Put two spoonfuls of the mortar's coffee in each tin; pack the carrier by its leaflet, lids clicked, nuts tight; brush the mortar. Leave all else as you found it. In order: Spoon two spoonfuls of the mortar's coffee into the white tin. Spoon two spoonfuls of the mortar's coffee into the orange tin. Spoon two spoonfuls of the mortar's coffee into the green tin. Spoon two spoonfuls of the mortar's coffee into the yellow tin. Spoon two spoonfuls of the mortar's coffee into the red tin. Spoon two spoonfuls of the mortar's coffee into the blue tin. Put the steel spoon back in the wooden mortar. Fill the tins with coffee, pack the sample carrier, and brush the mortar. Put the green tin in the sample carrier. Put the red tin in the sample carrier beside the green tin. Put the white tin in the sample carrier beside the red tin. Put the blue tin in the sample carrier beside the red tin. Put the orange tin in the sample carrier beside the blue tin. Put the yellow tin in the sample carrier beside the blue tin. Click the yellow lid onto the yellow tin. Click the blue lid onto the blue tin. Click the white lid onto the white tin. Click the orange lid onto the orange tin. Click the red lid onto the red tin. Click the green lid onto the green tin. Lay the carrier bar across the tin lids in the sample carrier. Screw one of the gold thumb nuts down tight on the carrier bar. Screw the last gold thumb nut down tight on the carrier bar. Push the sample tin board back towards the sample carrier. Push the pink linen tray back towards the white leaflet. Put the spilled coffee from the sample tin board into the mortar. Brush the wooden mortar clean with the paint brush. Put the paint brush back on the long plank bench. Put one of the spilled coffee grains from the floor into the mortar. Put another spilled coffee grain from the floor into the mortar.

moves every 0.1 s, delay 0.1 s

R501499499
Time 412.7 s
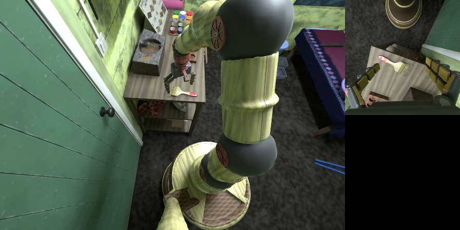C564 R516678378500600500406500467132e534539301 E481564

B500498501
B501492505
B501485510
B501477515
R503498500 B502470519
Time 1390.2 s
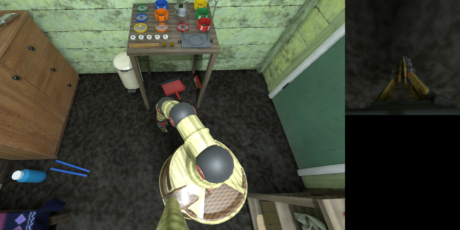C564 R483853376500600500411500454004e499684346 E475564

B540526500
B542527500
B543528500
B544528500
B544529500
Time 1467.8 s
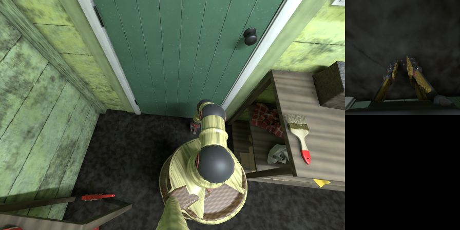C564 R559868376500600500401500513027e555697352 E475564

R499501499500500500485
hold
hold
hold
hold
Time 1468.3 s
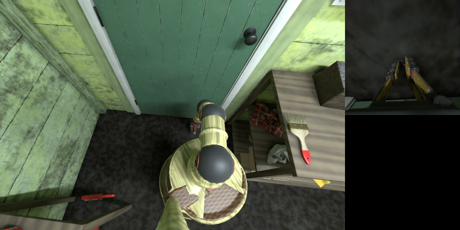C564 R559868376500600500401500513017e554697352 E475564

hold
hold
hold
R500497500
R500491500
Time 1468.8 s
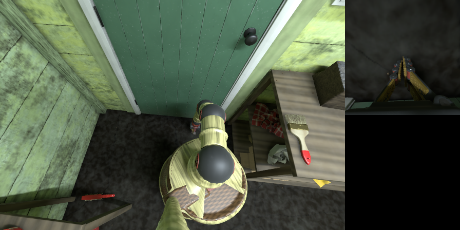C564 R559868375500600500401500513004e554697351 E475564

R500480501
R500464501
R500450500
R500440500
R500435500
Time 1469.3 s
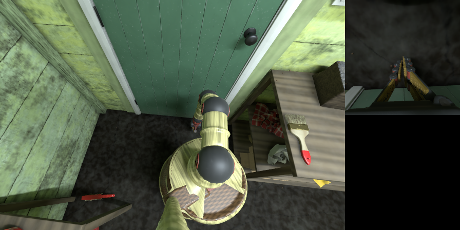C564 R559848375500600501401500513004e556675360 E475564

R500433500
R500434499
R500434500
R500433500
R500433499
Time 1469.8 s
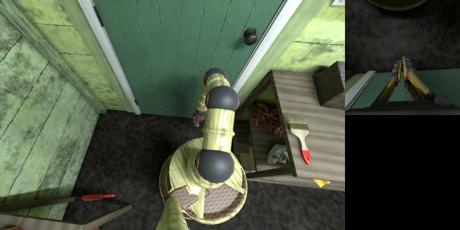C564 R559815376500600501401500513004e556645364 E475564

R500434499
R500434499
R500433500
R503433500
R507434499499502500500
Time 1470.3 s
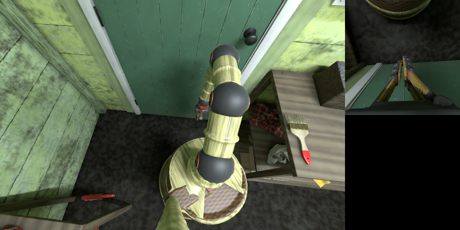C564 R559776376500600501401500513004e556603358 E475564

R512435498499503500500
R517436497499504500500
R522437496499506500500
R525438495499506500500
R529440493499507500500
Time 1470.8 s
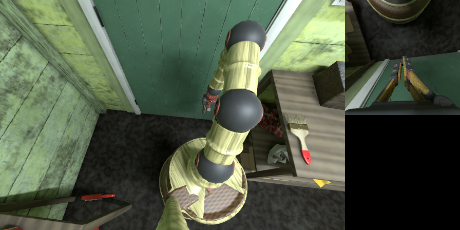C564 R569742374500600501402500521004e560573341 E475564

R532441492499508500500
R533443490499508500500
R535444489499509500500
R536445487499510500500
R538446486499510500500
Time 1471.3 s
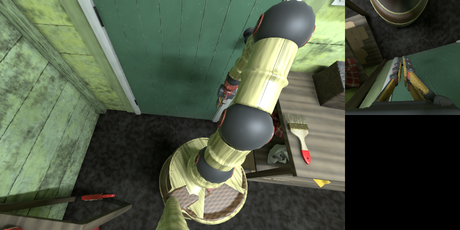C564 R587712369500600501407499537004e565552320 E475564

R538447484498510500500
R540448484499510499500
R543449487499510499500
R545451491499510500500
R548453495499510500500
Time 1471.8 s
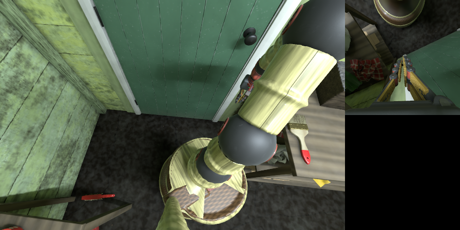C564 R609685362499600501415499553004e567540302 E475564

R550454498499510499500
R550454500499509499500
R550455500499509499500
R551456500499508500500
R553458501499508500500
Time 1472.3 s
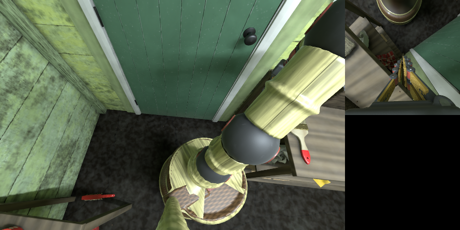C564 R636661361499600500425499567004e573538297 E475564

R555460501499508499500
R555462500500507499500
R556463499500507499500
R557464498501507498500
R558467497502507496500
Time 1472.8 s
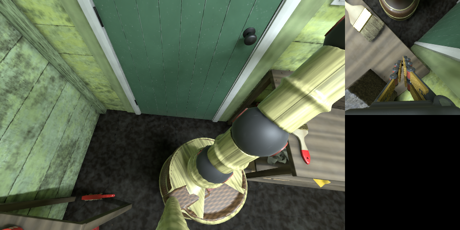C564 R666642361500600501435499576004e585543300 E475564

R559468495504507494500
R559470494505507493500
R559472493505506492500
R561476493505506491500
R562480492505507491500
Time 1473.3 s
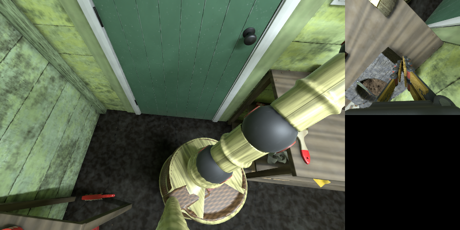C564 R698627358512599508445500584004e599550300 E475564

R563485490505506491500
R562490490505506491500
R558497491505505491500
R549503493504504492500
R533506498503503493500
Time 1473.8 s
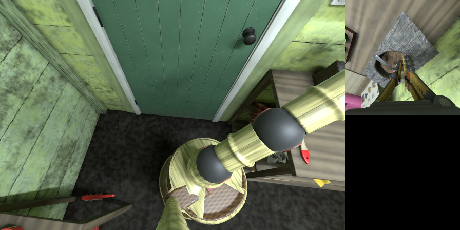C564 R729624354526596514454500589004e615563300 E475564

R518506501
R506503501501500497500
hold
hold
hold
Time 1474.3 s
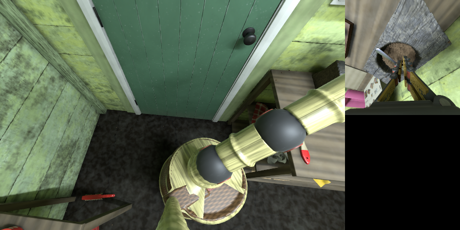C564 R734626354530594515455500589004e617565300 E475564

hold
hold
R499499499
R499499498
hold
hold
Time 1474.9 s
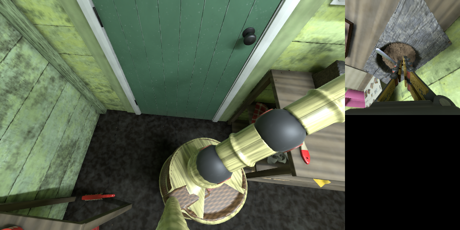C564 R734626354530594515455500589004e617565300 E475564

R498498499500500500520
hold
R499498499
hold
hold
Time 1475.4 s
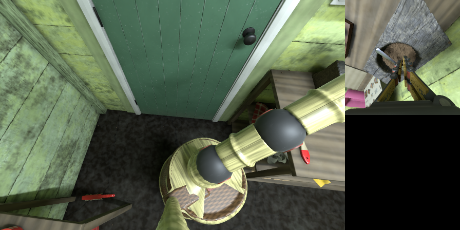C564 R734626354530594515455500589005e617565300 E475564

hold
hold
hold
hold
hold
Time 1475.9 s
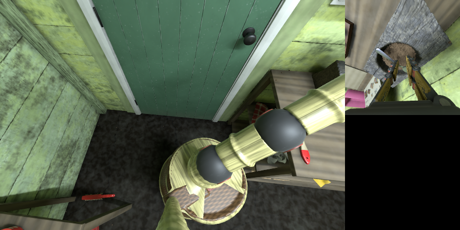C564 R734626354530594515455500589024e617565300 E475564

R494493498500500501500
R487488498499500502500
R471488499498498504500
R455494502497497506500
R444496504496496507500
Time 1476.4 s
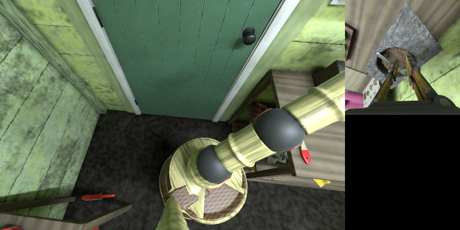C564 R725623354526596514453500588024e613561300 E475564

R438497505495495508500
R436500504495494509500
R436502504494494510500
R437508503494494509500
R438515502495494509500
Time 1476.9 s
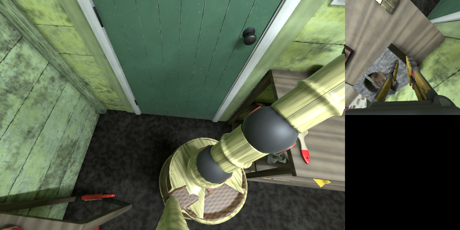C564 R689625358510599506443501582024e593546298 E475564

R440522500495494508500
R443527498495494507500
R445533497497494505500
R447536496499494503500
R448538495500494501500
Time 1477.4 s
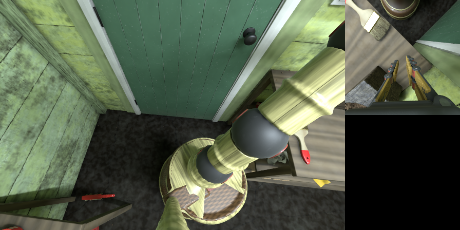C564 R658641357500600500434501575024e579539296 E475564

R450539495500495501500
R453542494500495501500
R455544494501494501500
R456546493501494501500
R457546493500494500500
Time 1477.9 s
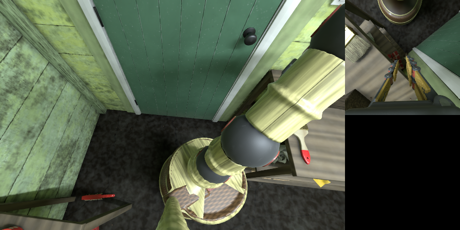C564 R633666355500600500427500568024e570538294 E475564

R457546493500493500500
R457545493500493501500
R458546493501493501500
R460548494501493500500
R462550496500493500500
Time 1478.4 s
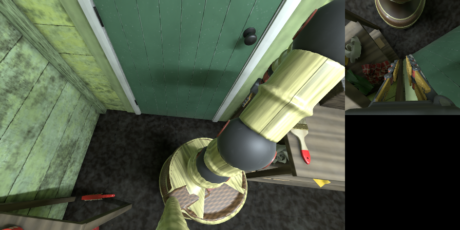C564 R612690353500600500419500559024e568541299 E475564

R465552499500493501500
R468554502501493501500
R471555505501493500500
R474556508501493500500
R476556511501492500500
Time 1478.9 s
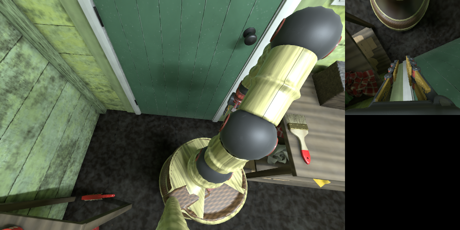C564 R594720354500600499412501548024e571554315 E475564

R477557511501493500500
R477558510501493500500
R478558509502494500500
R479558508502494500500
R479559507501494501500
